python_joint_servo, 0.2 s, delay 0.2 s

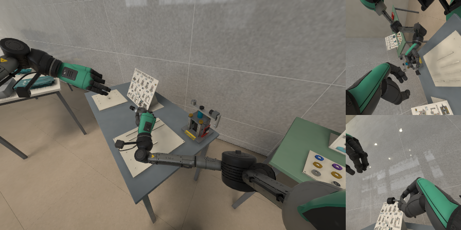R joints 51 12 -81 80 -66 -77 148, 600 51 1034, 94 33 -11, 29 -58 76, 2, tips 15 34 124, 16 56 126, 7 45 62, -10 43 56, -22 42 51. L joints 81 44 -54 69 -63 80 61, 611 180 1153, 62 -39 -68, 57 82 5, 26, tips 15 -27 124, 24 -67 125, 7 -68 126, -10 -40 67, -21 -39 59. Torso joints 304. Base. Head -12 34. Camera 116 -18 1373, 77 -17 -62, -20 -98 1
right.servo_j([0.886, 0.206, -1.409, 1.394, -1.152, -1.351, 2.577])
right.gripper.move(0.002)
right.move_thumb(0.015, 0.034, 0.124)
right.move_index(0.016, 0.056, 0.126)
right.move_middle(0.007, 0.045, 0.062)
right.move_ring(-0.010, 0.043, 0.056)
right.move_little(-0.022, 0.042, 0.051)
left.servo_j([1.416, 0.770, -0.949, 1.207, -1.094, 1.398, 1.064])
left.gripper.move(0.026)
left.move_thumb(0.015, -0.027, 0.124)
left.move_index(0.024, -0.067, 0.125)
left.move_middle(0.007, -0.068, 0.126)
left.move_ring(-0.010, -0.040, 0.067)
left.move_little(-0.021, -0.039, 0.059)
torso.move(0.304)
base.move(0.000, 0.000, 0.000)
head.move(-0.202, 0.599)

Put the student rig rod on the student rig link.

right.servo_j([0.860, 0.268, -1.348, 1.512, -1.015, -1.223, 2.649])
right.gripper.move(0.000)
right.move_thumb(0.019, 0.057, 0.115)
right.move_index(0.021, 0.031, 0.114)
left.servo_j([1.360, 0.784, -0.937, 1.210, -1.026, 1.305, 1.280])
left.gripper.move(0.025)
left.move_middle(0.007, -0.068, 0.125)
left.move_little(-0.021, -0.039, 0.060)
base.move(0.000, 0.000, 0.001)
